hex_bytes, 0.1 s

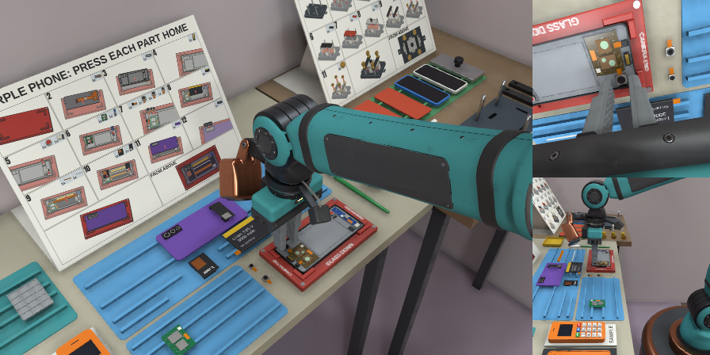R 35 669 578, 0 100 0, -73 0 -68, 18. Camera 702, 0 68 73, 100 0 0

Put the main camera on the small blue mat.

7FF7FE824800800800D61
